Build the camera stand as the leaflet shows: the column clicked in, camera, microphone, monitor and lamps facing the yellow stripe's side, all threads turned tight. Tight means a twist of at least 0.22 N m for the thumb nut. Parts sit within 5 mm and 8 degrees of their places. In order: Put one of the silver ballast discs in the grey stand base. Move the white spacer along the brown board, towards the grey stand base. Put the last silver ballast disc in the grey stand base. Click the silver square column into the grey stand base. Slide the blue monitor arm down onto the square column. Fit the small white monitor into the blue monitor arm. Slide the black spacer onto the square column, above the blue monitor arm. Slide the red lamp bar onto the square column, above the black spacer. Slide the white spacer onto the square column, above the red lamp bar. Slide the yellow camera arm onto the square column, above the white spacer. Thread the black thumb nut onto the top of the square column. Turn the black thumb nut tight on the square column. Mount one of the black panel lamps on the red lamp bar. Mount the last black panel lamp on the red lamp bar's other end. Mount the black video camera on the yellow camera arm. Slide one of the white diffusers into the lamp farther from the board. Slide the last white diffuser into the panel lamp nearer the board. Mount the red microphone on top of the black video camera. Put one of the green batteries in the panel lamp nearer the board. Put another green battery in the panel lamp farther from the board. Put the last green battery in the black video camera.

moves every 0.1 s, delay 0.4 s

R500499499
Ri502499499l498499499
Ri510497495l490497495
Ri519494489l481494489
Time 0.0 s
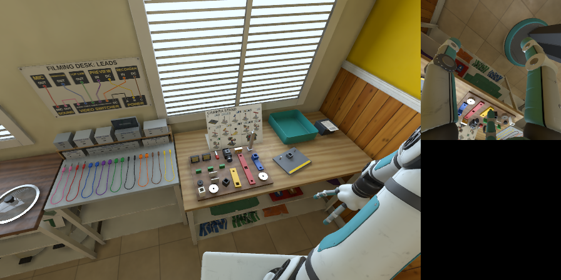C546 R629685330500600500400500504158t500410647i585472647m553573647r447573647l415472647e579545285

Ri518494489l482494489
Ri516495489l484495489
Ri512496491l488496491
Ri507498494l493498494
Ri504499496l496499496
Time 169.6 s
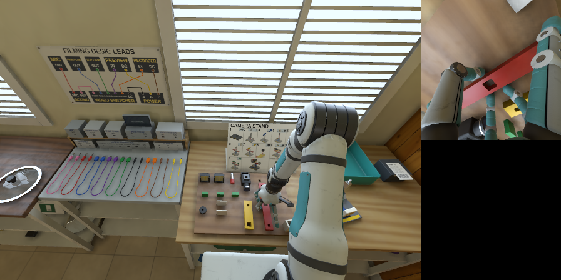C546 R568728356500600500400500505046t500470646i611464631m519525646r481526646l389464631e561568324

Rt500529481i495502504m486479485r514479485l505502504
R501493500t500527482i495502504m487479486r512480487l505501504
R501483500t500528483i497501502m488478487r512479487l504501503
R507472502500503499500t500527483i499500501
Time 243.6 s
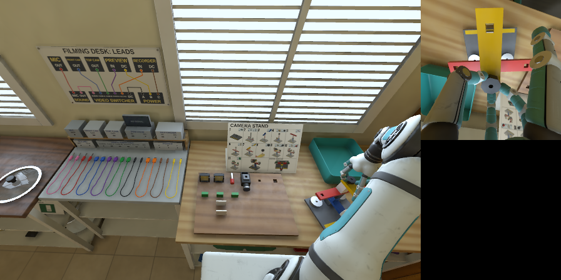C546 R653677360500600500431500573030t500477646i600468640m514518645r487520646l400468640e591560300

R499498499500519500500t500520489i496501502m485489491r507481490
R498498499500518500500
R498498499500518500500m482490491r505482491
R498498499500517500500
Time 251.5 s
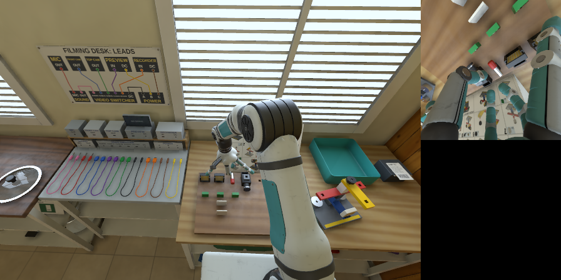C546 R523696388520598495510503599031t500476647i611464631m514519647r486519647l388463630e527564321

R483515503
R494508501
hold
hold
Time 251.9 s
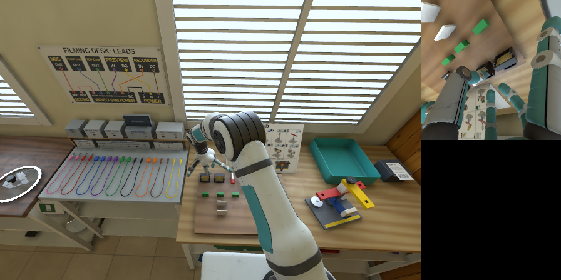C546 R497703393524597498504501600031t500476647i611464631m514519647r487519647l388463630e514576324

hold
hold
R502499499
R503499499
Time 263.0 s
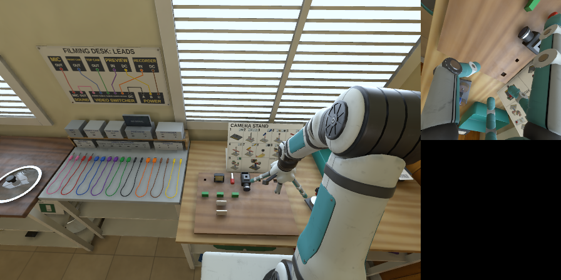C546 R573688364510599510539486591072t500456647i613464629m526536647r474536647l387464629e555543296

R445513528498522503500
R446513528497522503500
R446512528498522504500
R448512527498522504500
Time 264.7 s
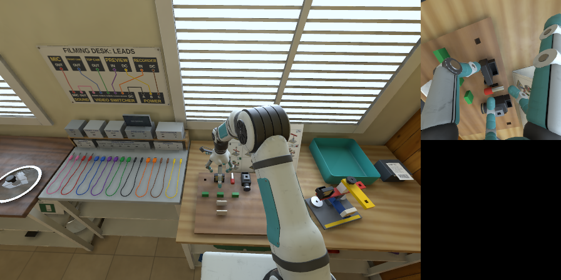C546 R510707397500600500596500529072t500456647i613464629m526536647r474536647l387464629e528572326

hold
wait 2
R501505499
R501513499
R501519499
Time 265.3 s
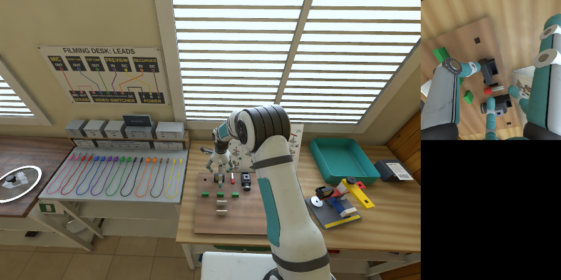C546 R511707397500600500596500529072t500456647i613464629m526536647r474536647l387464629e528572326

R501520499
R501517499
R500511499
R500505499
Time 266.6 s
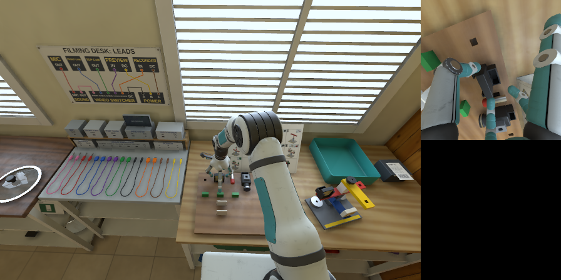C546 R511718397500600500596500529069t500458647i613464629m525535647r475535647l387464629e527579331

R501499499t500529484i494502505m487483488r514478487l506502505
Rt500528485i492502506m488484489r515475486l507502506
R501493499t500526487i493502505m492489494r515471485l506502505
R502485499t500524488i494502505m497496499r515468484l506502505
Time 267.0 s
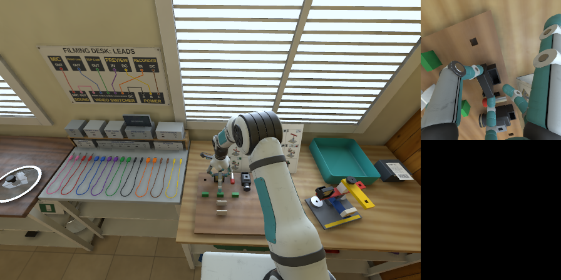C546 R511718397500600500596500529054t500464646i613464630m519525646r479531647l388463630e527579331

R505476499t500523489i494502504r514466484l506502505
R510470499i494502504r513466484
R522469498i494502504m500500501
R539470497500499500500i493502504r512465483
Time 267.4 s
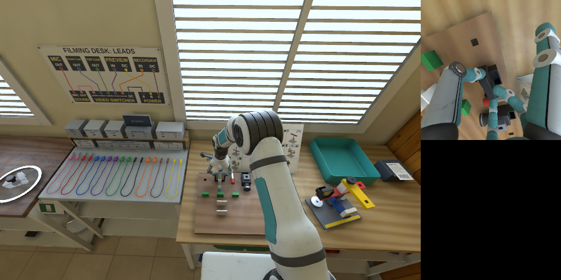C546 R511716396500600500596500529037t500471643i604466636m506509635r482535647l395466636e528578330

R552474495
R559478495500498499500
R561481495i496501502
R561482495499499500500
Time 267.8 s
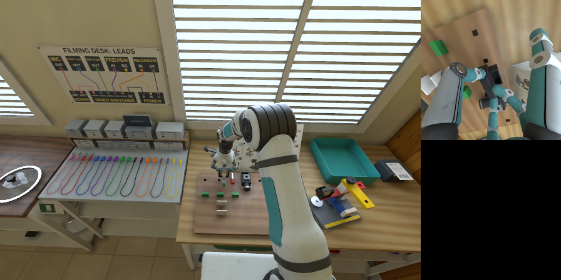C546 R516706396500600500596500529037t500471644i598468640m506509636r482536647l400467640e531570326

R561483494499498500500
R562482495
R562483494500499499500
R562482495500498499500i498501500r512465483
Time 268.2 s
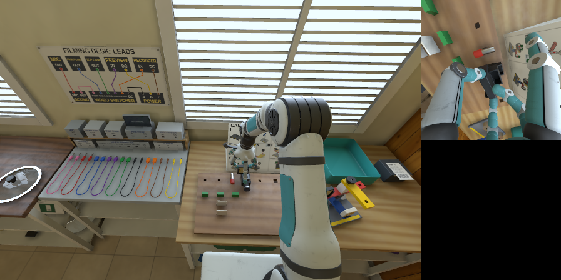C546 R540696395500600501595500531037t500471644i592470644m506509637r481535647l400467640e543562321

R561483495500498500500
R561483495500498500500
R561483494500497499500
R561482495500497499500
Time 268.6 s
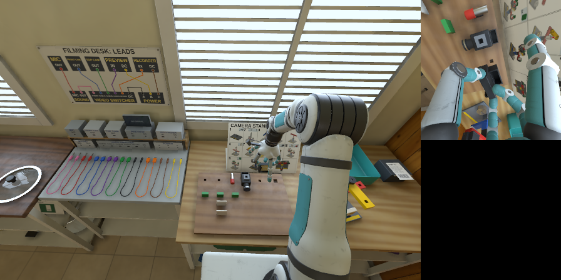C546 R570688392500600500594500534037t500471644i590470645m506509637r481535647l400467640e555558317

R561482495500497499500
R561483494500497499500r512464482
R561483494500497500500
R561483493500497500500
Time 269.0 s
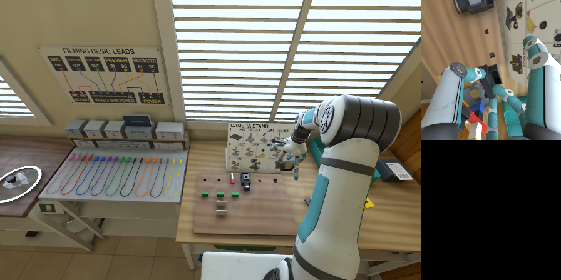C546 R597681390500600500593500538037t500470644i588471645m506509637r481535647l400467640e566558313

R560483491500496499500
R560482489500496499500
R559482485500497499500
R558483481500497499500
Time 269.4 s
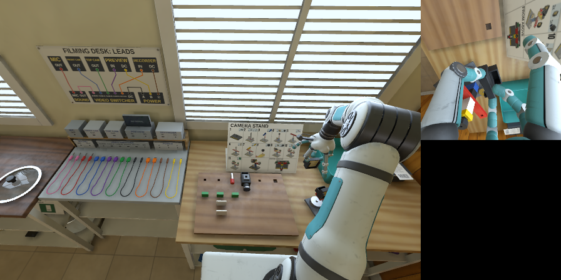C546 R624673388499600500591501542037t500470645i588471645m506509637r480534647l400467640e577561311

R555484478500496500500
R552487474500496500500
R545496474500497499500
R536509478500498499500
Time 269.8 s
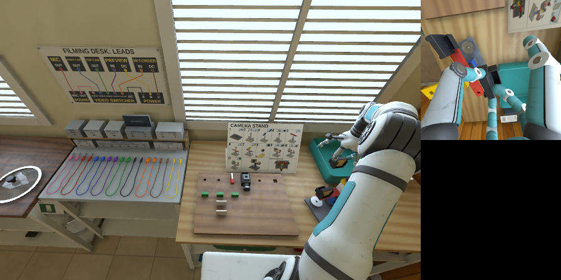C546 R647667384500600500588500547038t500470645i588471645m506509637r479534647l400467640e588566309

R525524484500498499500
R515536490
R507536495
R502528498
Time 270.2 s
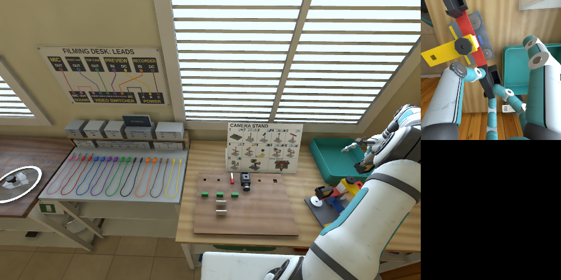C546 R672663373499600500586500552038t500470645i588471645m506509637r479534647l400467640e599573306

R499517498t501523489
hold
R499499499501500500500
hold
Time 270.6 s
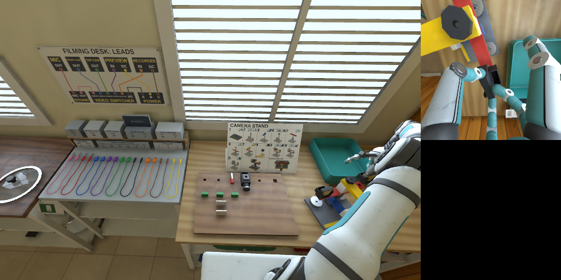C546 R678678369500600500585500553038t500470645i588471645m506509637r479534647l400467640e605581306

hold
R498498498501499499500
R497498496503499499500
R496498495504499499500
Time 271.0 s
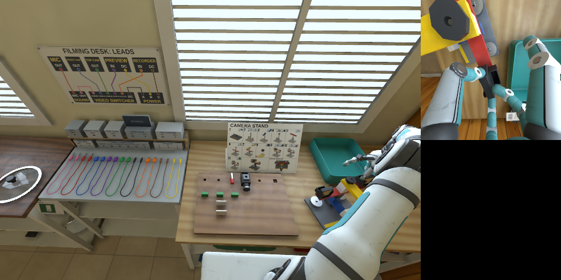C546 R678681369500600501585500553038t500469645i588471645m506509637r479533647l400467640e606582307

R497500496
R498501499
R499504499
R499504499
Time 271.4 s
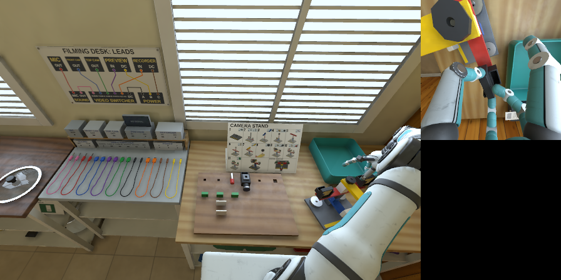C546 R678681368501600504584497554038t500469645i588471645m506509637r479533647l400467640e605580306

R498505499
R498507499
R499498499
hold
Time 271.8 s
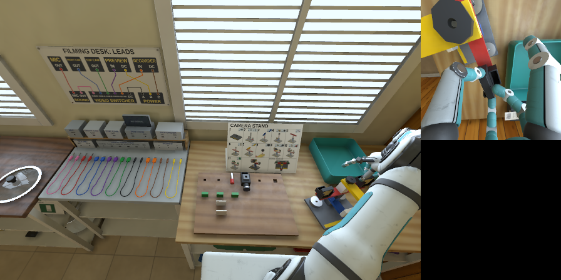C546 R678682368501600505584496554038t500469645i588471645m506509637r479533647l400467640e605579305

hold
hold
hold
hold
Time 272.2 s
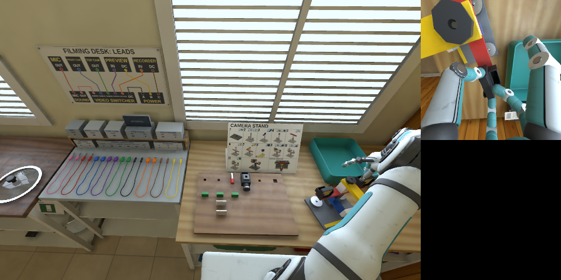C546 R678682368501600505584496554038t500469645i588471645m506509637r479533646l400467640e605579305

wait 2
R499498499
R498497499501500501500
R498498499
R499499498
R499500499
R499502499
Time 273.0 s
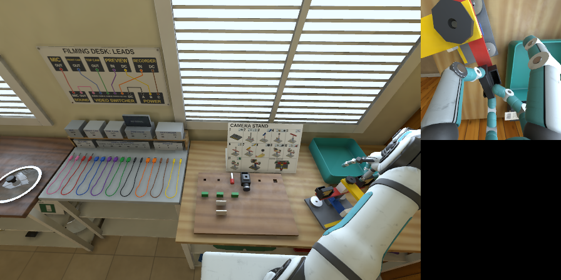C546 R678682368501600505584497554038t500469645i588471645m506509637r479533646l400467640e605579305

R499503499
R499505499
R499504499
R499503499
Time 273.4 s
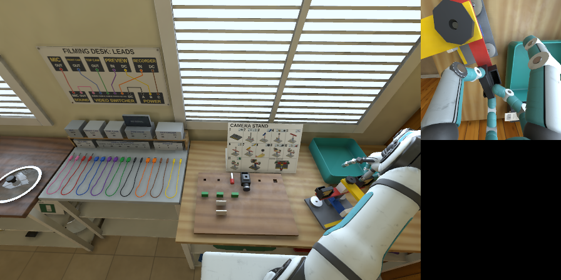C546 R677682368500600506584497554038t500469645i588471645m506509637r479533646l400467640e605579305

R499503499
R499503499t501523489r513465482
R499503499
R499498499
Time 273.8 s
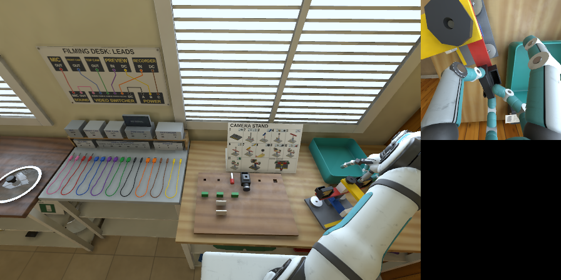C546 R677685368500600506584497554038t500469645i588471645m506509637r479533646l400467640e605580305

R499498499
hold
hold
hold
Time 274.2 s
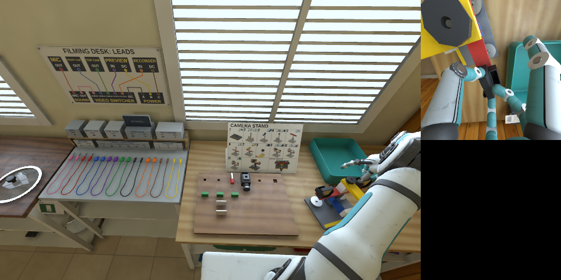C546 R678686368500600506584497554038t500469645i588471645m506509637r479533646l400467640e606581305

Rr515466481
Rt500518492r514475488
R499499499500500500500t500506498r504490497
Rt500499500r499500500
Rm501501500
R499499499t500499500r499500500
R499498499m501502501r499500500
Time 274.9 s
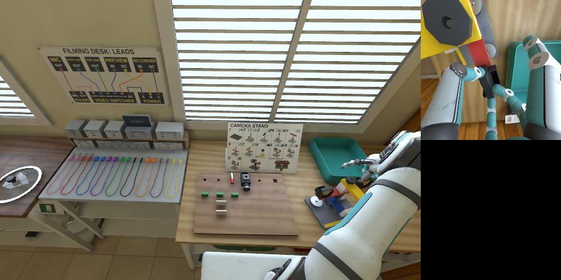C546 R677685368500600505584497554038t500469646i588471645m506509637r479533646l400467640e606581305

R499497499t500497500i504499498m504506503r498501500l498499498
R499494499t500493500i510497495m510513506r495504500l494498496
R499489499t500490500i517494490m514519507r494505500l492498494
R499486499t500494500m513518506r496503500l491497492
R499486499i511496493m510513504r499501500l492498493
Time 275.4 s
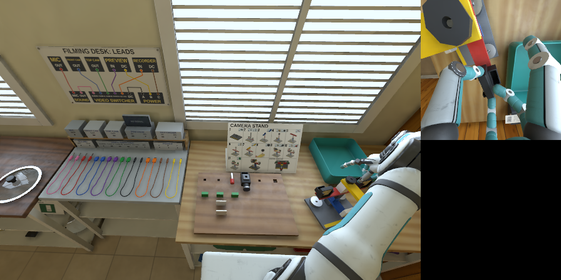C546 R677685368500600505584497554043t500466646i589471645m507510637r477535647l400467640e606581305

R499491499i508498494m506508502r501499499l496499496
R499496499i507498495r502498500l497499498
Rm502502501r502497500
Ri504499496r502497500l496499496
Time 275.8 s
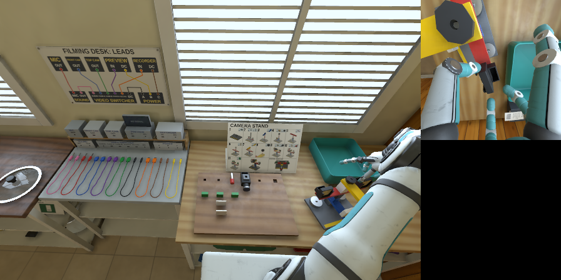C546 R677682368500600505584497554066t500457646i603466637m519526644r472539647l392465634e605579305

Ri502499498l496499496
Rl497499497
R498499499
R497499499
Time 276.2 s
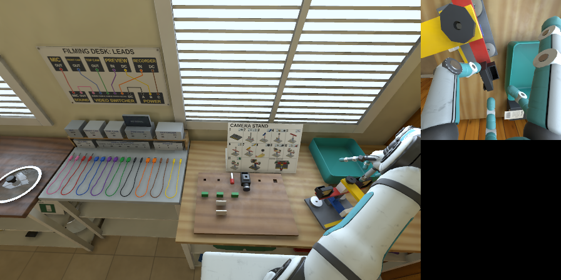C546 R677680368500600505584497554071t500457646i611464631m525534646r474536647l391465632e605578304

R497498499
hold
hold
hold
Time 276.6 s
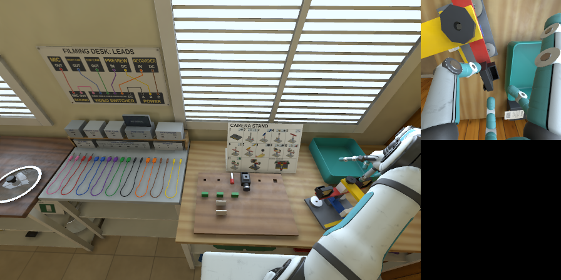C546 R677680368500600505584497554070t500457646i613463629m525534647r475535646l387464629e605578304

R498488499t500502500m498498500r502498500
R496477500500499500500t500506500m496495500r504495500
R489469501500498500500t500509500m497496500r505492500
R480468502500497500500t500504500m497496500r502496500
R466475505500494500500t500504500m497496500r503496500
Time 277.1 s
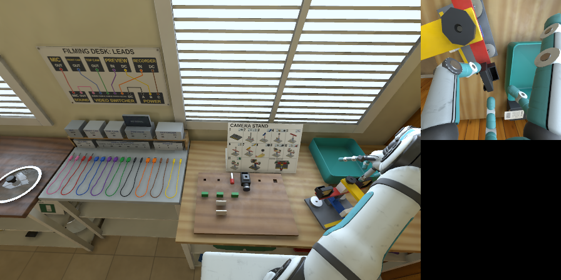C546 R677679368500600505584497554070t500457646i613463629m525534647r475535646l387464629e604578304

R454486507499492500500t500501500m499499500r501500500
R446498509499491500500t500508498i498501502m496495498r504494498l502500502
R441508510499490500500t500500501i500501500m499499500r500499500l500499500
R440515510499489500500t500503499m498497499r502497499l500500501
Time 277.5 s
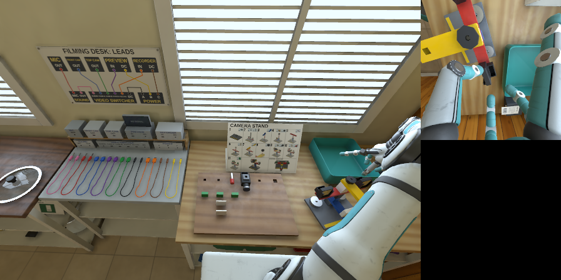C546 R672668369500600506582497556057t500465646i613463629m522530647r479529646l387464629e600570302

R441518509499488500500t500512495i497501502m493490496r507491496l503501503
R442519509499488501500t500501500i501499499m499500500r500500501l500501500
R442518509500488501500t500507498i498500502m496495498r504495498l501501501
R442519509500488500500t500492504i502499498m504505503r496505503l498499498
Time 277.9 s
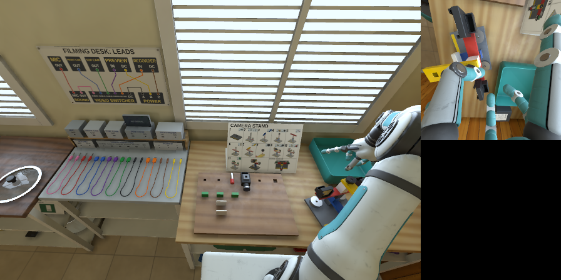C546 R650667373500600504574497567048t500469645i612464630m519526646r481526646l388463630e588560302

R442518509500488500500t500494502l496499496
R442519510499487500500l496499496
R442519510499487500500
R443519509500487500500r500501500l497499497
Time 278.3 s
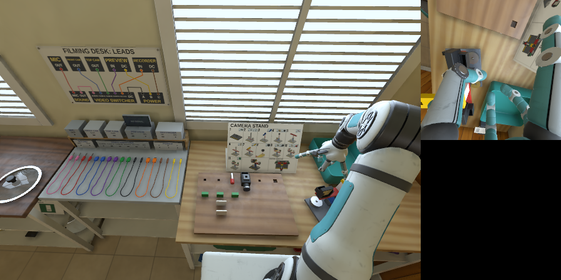C546 R625675377499600503560498580039t500473644i612464630m516523645r484523645l390465632e578556305

R443519509500486500500
R443519509500486501500
R442519510500487501500l498499498
R443519509499487500500
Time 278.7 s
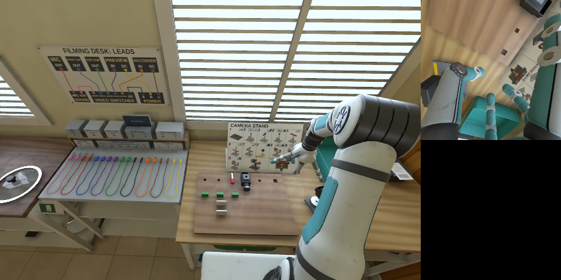C546 R602683382500600502546499589048t500468646i612464629m519526647r481526647l389464631e569555310

R444519509499486500500
R449519508500487500500l500500499
R457519507501490500500
R472519504500493501500
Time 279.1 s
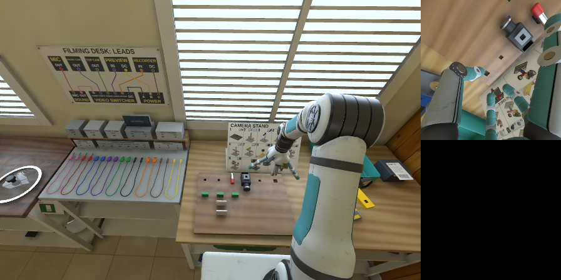C546 R577692386499600501527499596049t500467646i613463629m519526647r481526647l388464630e559558316

R486516502500496501500l497499497
R496509500l496499496
Rl496499496
Rl496499496
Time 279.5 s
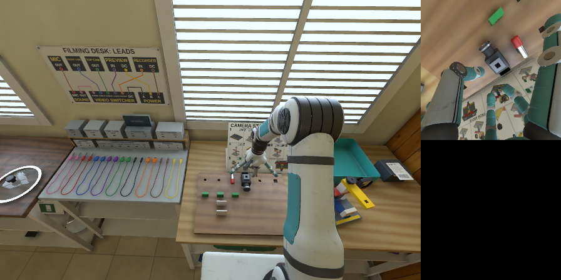C546 R551702391501600500506500600049t500467646i613463629m519526647r481526647l389464631e548563322

hold
hold
hold
R502499500
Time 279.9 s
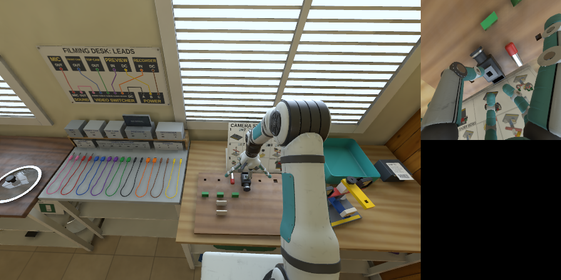C546 R547707391500600500502500600049t500467646i613463629m519526647r481526647l390464632e547566325

hold
R502499499
hold
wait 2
R501506499
